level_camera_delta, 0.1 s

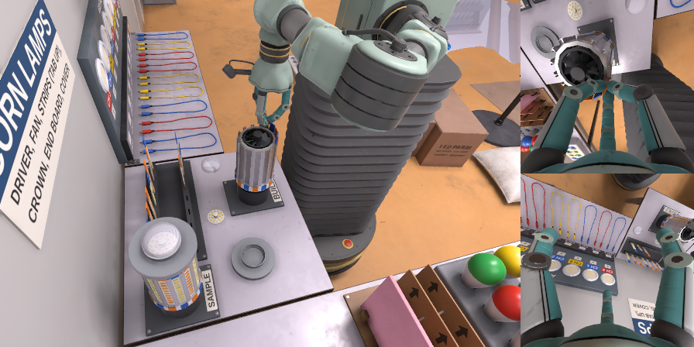R -145 211 834, 0 100 0, 9 0 -100, 142, tips 0 -82 147, 71 41 147, -71 41 147. L 45 453 574, -2 100 -7, -56 5 82, 0, tips 0 7 146, 7 -5 147, -7 -2 145. Base. Camera 1449, 5 75 66, 100 -7 0

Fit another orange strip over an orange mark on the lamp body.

R500500500500500500500 L500503501500500500504t500488493i481512486m516508489 B500500500
